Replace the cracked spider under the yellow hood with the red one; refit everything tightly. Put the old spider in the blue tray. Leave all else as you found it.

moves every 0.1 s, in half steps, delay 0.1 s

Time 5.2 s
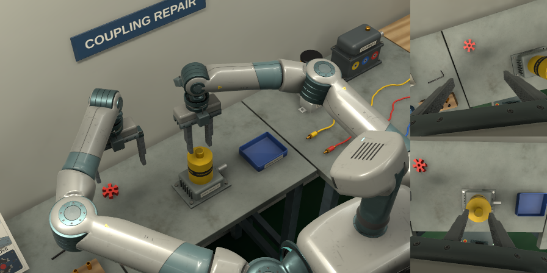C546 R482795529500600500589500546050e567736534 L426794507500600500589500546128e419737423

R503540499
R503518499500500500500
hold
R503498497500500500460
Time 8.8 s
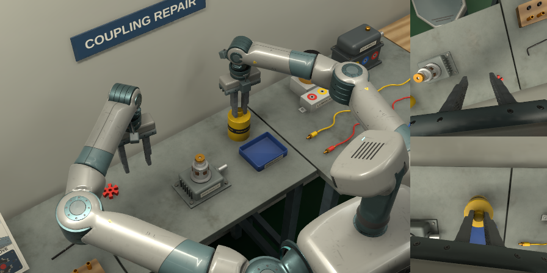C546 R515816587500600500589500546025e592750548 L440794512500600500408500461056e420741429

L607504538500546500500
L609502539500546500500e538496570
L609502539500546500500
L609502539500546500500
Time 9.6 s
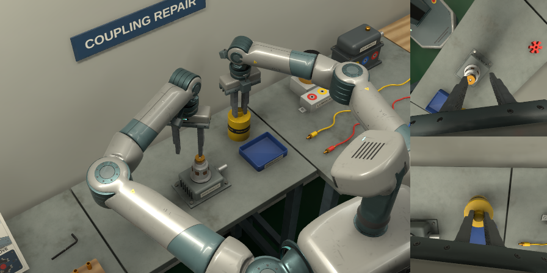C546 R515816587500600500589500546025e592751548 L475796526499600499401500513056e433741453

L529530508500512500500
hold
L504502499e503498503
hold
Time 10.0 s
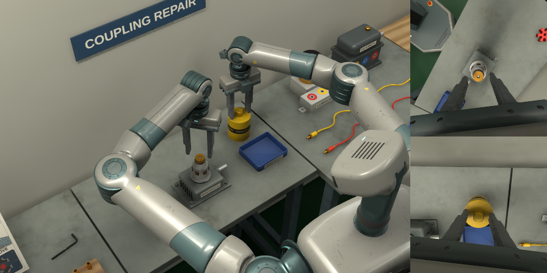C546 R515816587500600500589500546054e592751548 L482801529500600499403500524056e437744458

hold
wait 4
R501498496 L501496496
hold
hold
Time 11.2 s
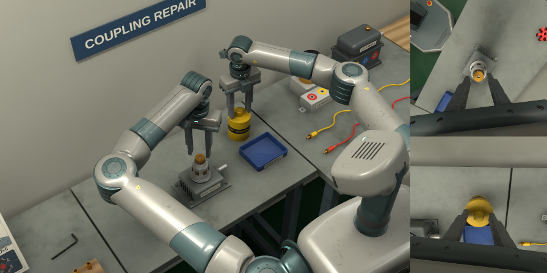C546 R515814587500600500589500546054e592750548 L482802529500600500403500526044e437743458

R501430496 L503536499
R503450497 L503524499
hold
hold
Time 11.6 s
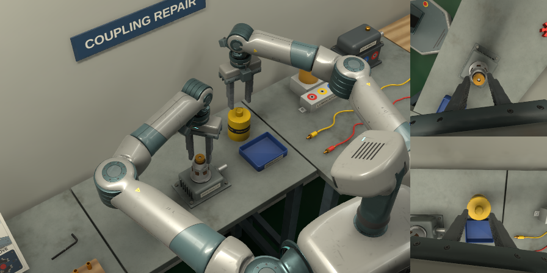C546 R515804587500600500589500546054e591744547 L483808529500600500404500529044e436747458

L501498498500500500460
L501498498500500500460
L503498497500500500471
hold
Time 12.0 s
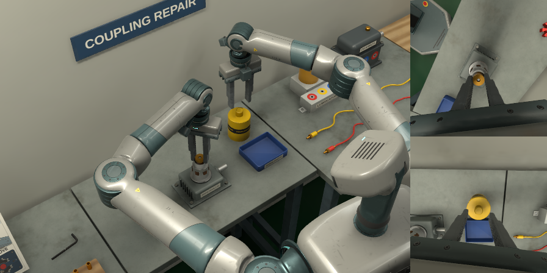C546 R515804587500600500589500546054e591744547 L482808529500600500404500529029e436747458

L503498499500494500500
L503498499500456500500
L503498499500412500500e503498503
L503498499500382500500
L503498499500372500500
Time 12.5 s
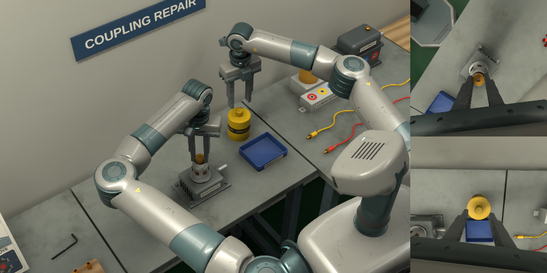C546 R515804587500600500589500546054e591744547 L482808529500600500400500507029e436747458

L503498497501370498500e500498500
L503498497501370498500
L503498497500370500500
L503498499500370500500e503496503
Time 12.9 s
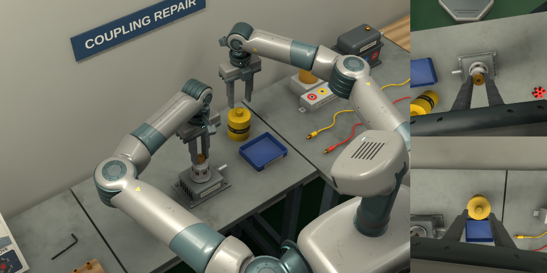C546 R515804587500600500589500546054e591744547 L482808529500600500425500434029e436746458

L503498499500368500500
L503498499500368500500e502492501
L503498499502370501500
L503498499502370501500
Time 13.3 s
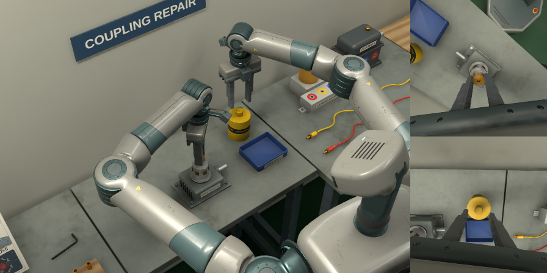C546 R515804587500600500589500546054e591744547 L482808529500600500495500400029e436745458

L503498499502370501500e503494503
L503498499503368499500
L503498499503368499500
L503498499502370501500e502492501
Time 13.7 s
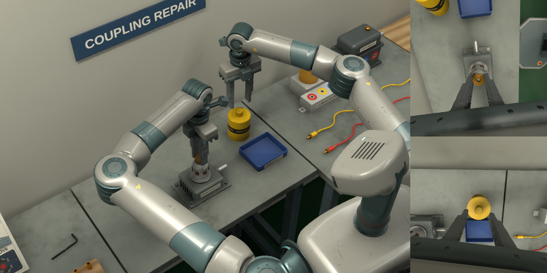C546 R515804587500600500589500546054e591744547 L482808529500600500568500427029e436743457

L503498499500370500500
L503498499500370500500
L503498499500370500500e506492506
L503498499500370500500
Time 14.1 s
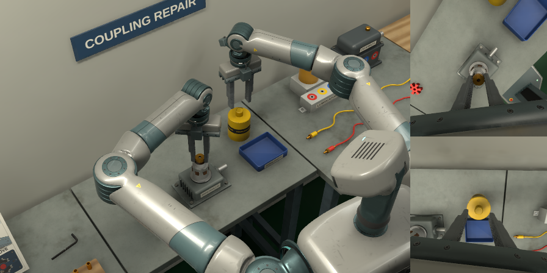C546 R515804587500600500589500546054e591744547 L482808529500600500599500488028e436742457

L503498499500368500500
L503498499500368500500e505490504
L503498499500368500500
L503498499500370500500
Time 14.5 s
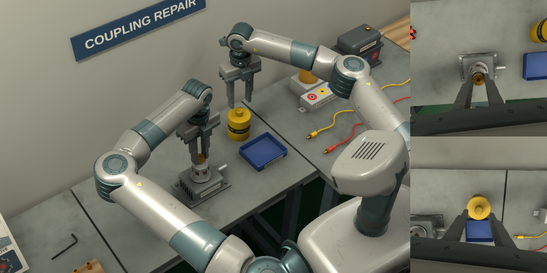C546 R515804587500600500589500546054e591744547 L482807529500600500571500570028e436740457

L503498499500370500500
L503498499502370501500e505490504
L503498499502370501500
L503498499502376501500
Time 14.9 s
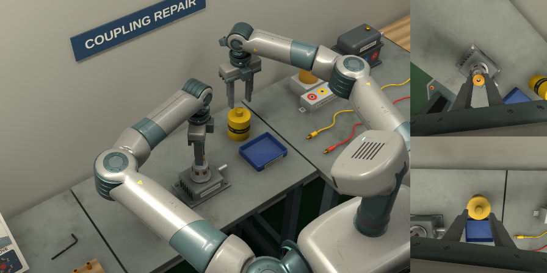C546 R515804587500600500589500546054e591744547 L482807529500600500499500600028e437738457

L503498499501414498500
L503498499501456498500
hold
hold
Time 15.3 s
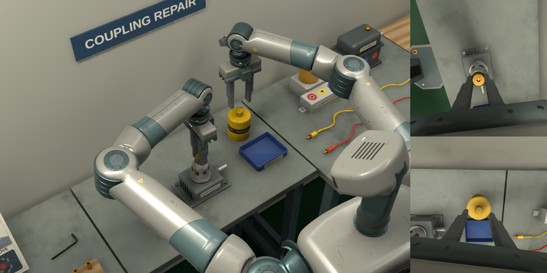C546 R515804587500600500589500546054e591744547 L482807529500600500445500584028e437736457

hold
L503498499500500500510
L503498499500500500508
hold
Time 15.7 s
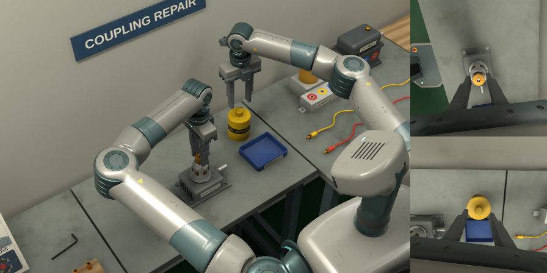C546 R515804587500600500589500546054e591744547 L482807529500600500444500583038e437736457

hold
L501498498502508501500
L501498498502544501500e501502503
L501498496500586500500
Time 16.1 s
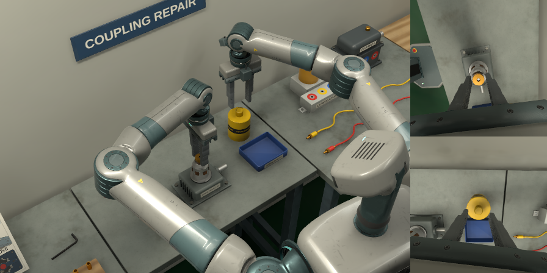C546 R515804587500600500589500546054e591744547 L482807529500600500447500585036e437736457

L501498496499616502500
L501498498499628502500
L503498499500630500500e503510505
L503498499500630500500
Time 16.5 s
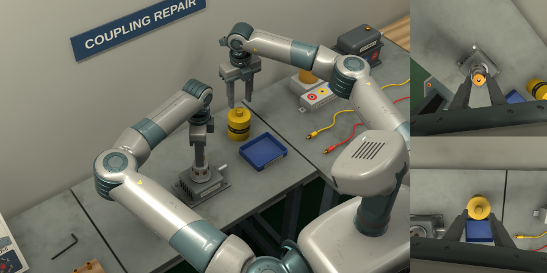C546 R515804587500600500589500546054e591744547 L482807529500600500503500600036e437738457

L503498499500630500500
L501498498500632500500
L501498498499632502500
L501498498499630502500e503510505
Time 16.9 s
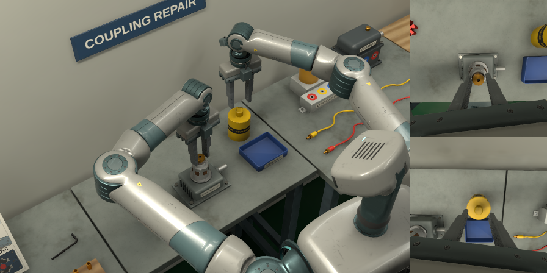C546 R515804587500600500589500546054e591744547 L482807529500600500580500560036e436740457

L503498499500630500500
L503498499500630500500
L503498499500630500500e503512505
L501498498499630502500
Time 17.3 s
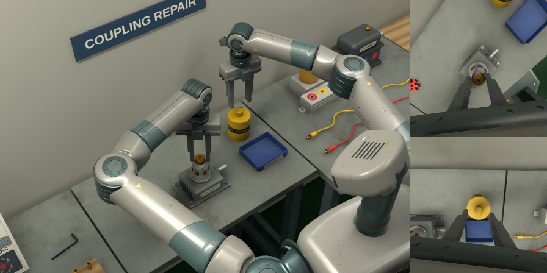C546 R515804587500600500589500546054e591744547 L483807529500600500600500494036e436742457

L501498498500630500500
L503498499500632500500e503512505
L503498499500632500500
L501498498502630501500
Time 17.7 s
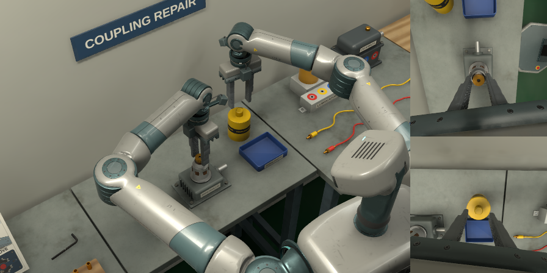C546 R515804587500600500589500546054e591744547 L482807529500600500558500418036e436744457

L501498498502630501500e501508503
L501498498500630500500
L503498499499630502500
L503498499500630500500e501508503
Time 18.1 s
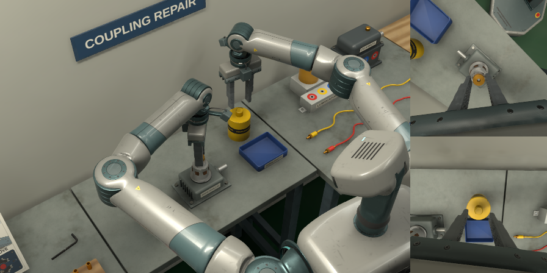C546 R515804587500600500589500546054e591744547 L482807529500600500482500402036e436745457

L503498499500630500500
L501498498500632500500
L501498498502632501500
L501498498502630501500e501508503
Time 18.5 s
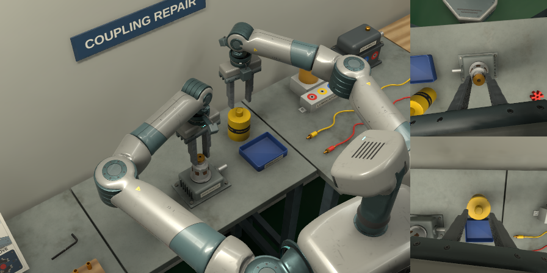C546 R515804587500600500589500546054e591744547 L482807529500600500417500445036e436746458

L501498496500630500500
L503498497500622500500
L503498499500586500500
L503498499500544500500
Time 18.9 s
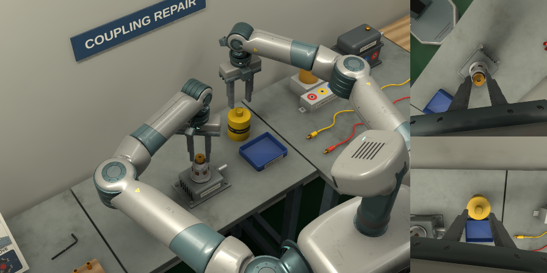C546 R515804587500600500589500546054e591744547 L482807529500600500402500518036e436747458

hold
L503498499500502500463
hold
hold
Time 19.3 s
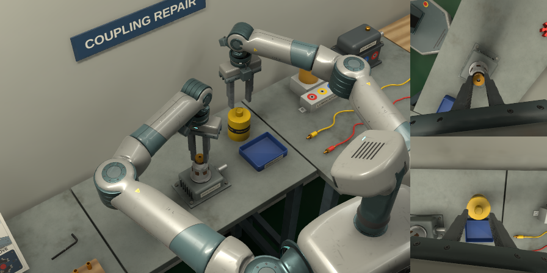C546 R515804587500600500589500546054e591744547 L482807529500600500404500529028e436748458

hold
L503498499500492500500
L503498499500456500500e503496503
L503498499500414500500
L503498499500382500500
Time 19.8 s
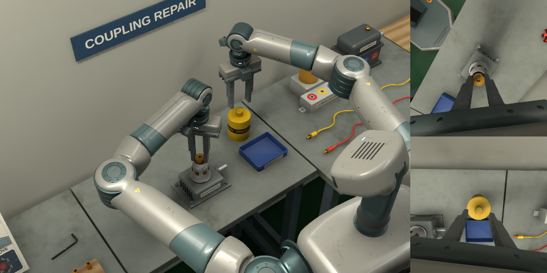C546 R515804587500600500589500546054e591744547 L482807529500600500402500522028e436747458

L503498499500372500500e503494503
L503498499500370500500
L503498499500370500500
L503498499500370500500
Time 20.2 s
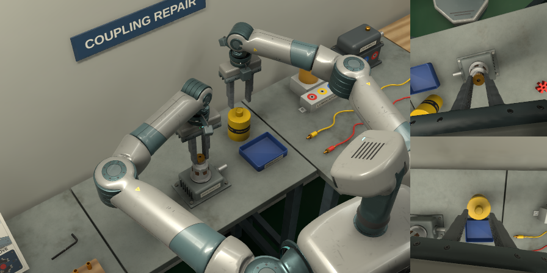C546 R515803587500600500589500546054e591744547 L482807529500600500413500450028e436746458

L503498499500368500500e503496503
L503498499500368500500
L503498499500370500500
L503498499500370500500e502492501
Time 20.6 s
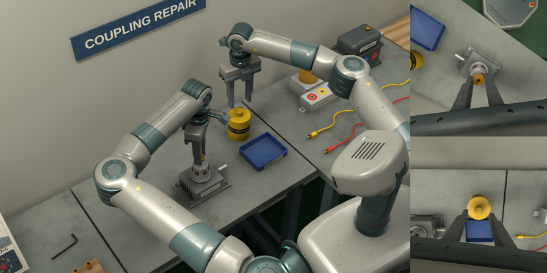C546 R515804587500600500589500546054e591744547 L482807529500600500485500401028e436745458

L503498499500370500500
L503498499500368500500
L503498499500368500500
L503498499500370500500e502492501
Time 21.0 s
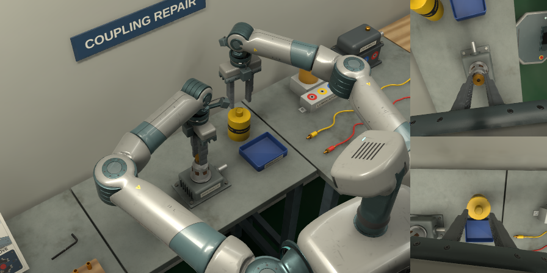C546 R515804587500600500589500546054e591744547 L482807529500600500560500420028e436743457

L503498499500370500500
L503498499500370500500
L503498499500368500500
L503498499500370500500e505488504
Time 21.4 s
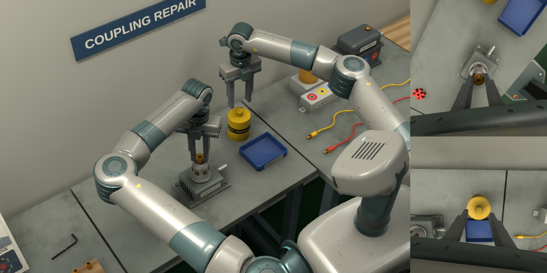C546 R515804587500600500589500546054e591744547 L482807529500600500599500488028e436742457

L503498499502370501500
L503498499502370501500
L503498499500368500500
L503498499500368500500
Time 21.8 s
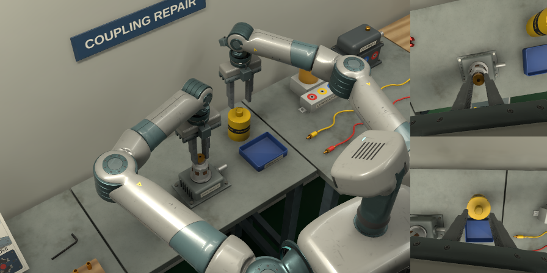C546 R515804587500600500589500546054e591744547 L482807529500600500578500562028e436740457

L503498499500368500500e505490504
L503498499500370500500
L503498499500370500500
L503498499500370500500e504490501
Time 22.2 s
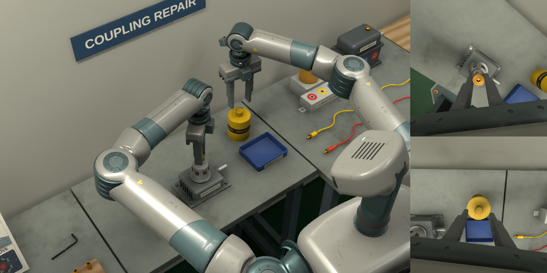C546 R515804587500600500589500546054e591744547 L482807529500600500509500600028e437738457

L503496499500376500500
L503498499502414501500
L503498499502456501500
hold
